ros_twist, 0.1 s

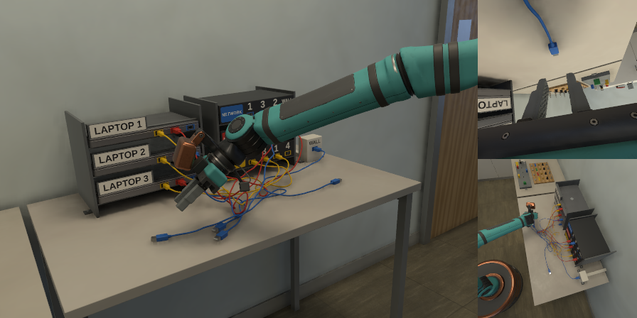R 558 577 91, 11 75 -65, -99 15 0, 28. Camera -329 789 471, 88 -37 -30, -40 -92 -5

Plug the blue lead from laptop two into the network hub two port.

twist: {linear: {x: 0.010, y: 0.074, z: -0.102}, angular: {x: 0.00, y: 0.00, z: 0.00}}
gripper: {position: 0.028}
